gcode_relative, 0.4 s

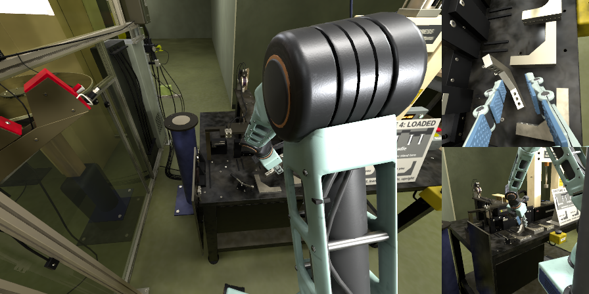R 546 55 82, 48 -38 -79, -78 -59 -19, 37. Base. Camera 2 156 610, 74 19 -65, 25 -97 0

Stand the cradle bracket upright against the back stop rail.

G91 G1 X16.3 Y10.3 Z-4.3 A-13.6 B0.0 C8.3 S37.5
